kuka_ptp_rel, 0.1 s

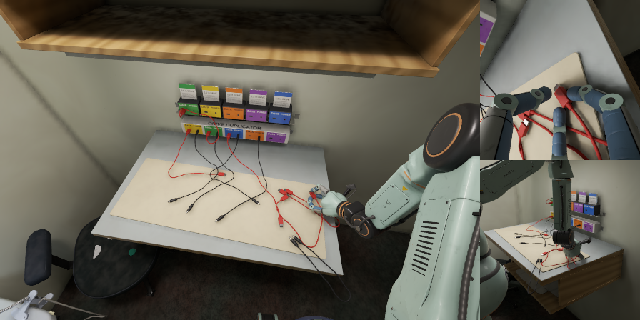R joints 18 47 127 131 51 2, 493 -22 845, 67 38 -64, -56 -32 -77, 25, tips 0 -21 146, 18 9 146, -18 9 146. Torso joints 306. Base. Head 8 50. Camera 46 221 1555, 64 9 -77, 14 -99 0

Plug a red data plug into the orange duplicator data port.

GRIP(21.1)
SET_thumb({thumb_x 0.0, thumb_y 2.6, thumb_z 0.0})
SET_index({index_x -2.1, index_y -1.8, index_z 0.0})
SET_middle({middle_x 2.0, middle_y -2.3, middle_z 0.0})
